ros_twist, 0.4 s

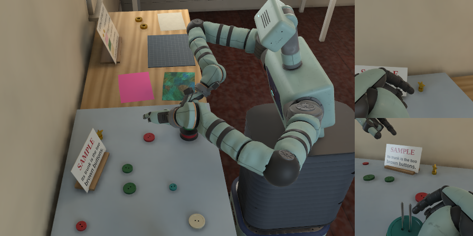R 477 52 71, 5 69 -72, 100 -8 0, 42, tips 13 2 105, 13 75 106, 5 37 56. L 593 141 182, 8 -74 -67, -99 -11 0, 47, tips 13 2 105, 12 -80 105, 5 -36 62. Base. Camera 579 1052 994, -4 -74 -67, -100 7 -1

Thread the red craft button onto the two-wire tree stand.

right_twist: {linear: {x: 0.000, y: -0.001, z: 0.008}, angular: {x: 0.00, y: 0.00, z: 0.00}}
right_gripper: {position: 0.043}
right_thumb: {thumb_x: 0.000, thumb_y: 0.000, thumb_z: 0.000}
right_index: {index_x: 0.000, index_y: 0.000, index_z: 0.000}
right_middle: {middle_x: 0.000, middle_y: -0.001, middle_z: 0.009}
left_twist: {linear: {x: 0.000, y: 0.000, z: 0.000}, angular: {x: 0.00, y: 0.00, z: 0.00}}
left_gripper: {position: 0.047}
left_thumb: {thumb_x: 0.000, thumb_y: 0.000, thumb_z: 0.000}
left_index: {index_x: 0.000, index_y: 0.000, index_z: 0.000}
left_middle: {middle_x: 0.000, middle_y: 0.000, middle_z: 0.000}
cmd_vel: {linear: {x: 0.000, y: 0.000}, angular: {z: 0.000}}
